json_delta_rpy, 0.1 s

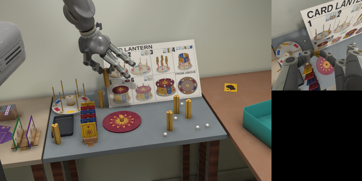R 667 -151 168, 34 -15 -93, -20 -98 8, 14, tips 0 -20 175, 30 106 172, 0 17 177, -30 98 175. Camera -506 -407 688, 88 11 -46, 9 -99 -6

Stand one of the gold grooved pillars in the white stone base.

{"arm": {"position": {"x": 5.9, "y": 17.7, "z": 4.0}, "rotation": {"roll": 0.0, "pitch": 0.1, "yaw": -3.9}, "grip": 0.00}}
